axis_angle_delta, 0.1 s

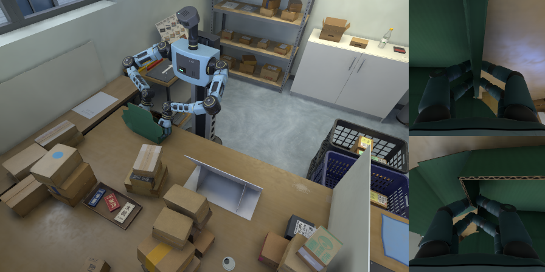R 460 -178 58, 41 -14 -90, 3 99 -14, 0, tips 18 -8 131, 19 4 130, -19 -2 124, -19 -9 132. L 482 41 45, 44 0 -90, -4 100 -2, 5, tips 18 10 125, 19 -11 127, -19 -10 128, -19 10 127. Base. Camera 1252 864 1186, -59 -37 -72, -55 83 3

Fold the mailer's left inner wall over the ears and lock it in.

right position: 0.0 -0.2 -1.0; rotation: -0.20 0.98 -0.08 0.8; thumb: 0.1 1.8 -1.0; index: 0.0 -2.6 -1.6; middle: 0.0 -1.5 -0.8; ring: 0.0 3.0 -1.8
left position: -0.1 0.6 -0.2; rotation: 0.21 -0.98 0.04 7.7; gripper: 0.0; thumb: 0.0 -1.3 -0.5; index: 0.0 3.0 -2.0; middle: 0.0 3.2 -2.3; ring: 0.0 -2.8 -2.0
base: 0.0 0.0 0.0
